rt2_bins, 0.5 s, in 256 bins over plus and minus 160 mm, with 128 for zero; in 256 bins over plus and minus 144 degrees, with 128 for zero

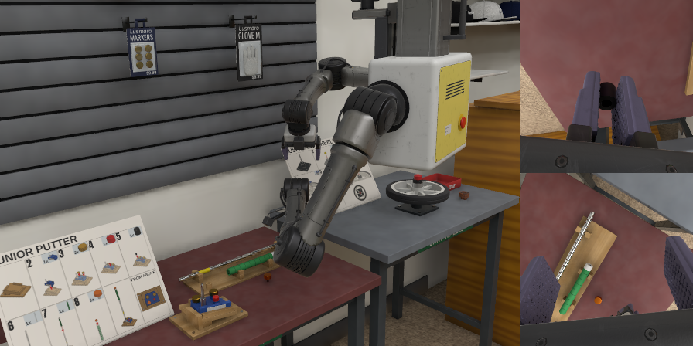R 397 -28 372, 19 -43 -88, -91 -41 0, 94. L 315 137 133, 0 -1 -100, 79 -61 1, 15. Base. Camera -487 1378 774, 58 -77 -27, -80 -59 -4

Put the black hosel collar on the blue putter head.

0 128 128 128 128 128 128 0 153 232 152 128 128 135 255 128 128 128
